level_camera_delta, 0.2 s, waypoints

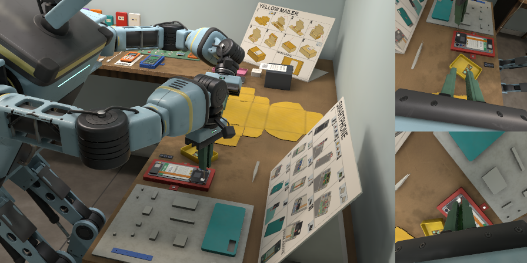R 45 596 923, 1 100 0, -65 1 -76, 8. L 77 550 1137, -21 70 -68, -95 0 30, 20. Base. Camera 676, 2 48 88, 100 -4 0

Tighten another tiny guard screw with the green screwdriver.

R500500501500443500492 L500500500 B500500500
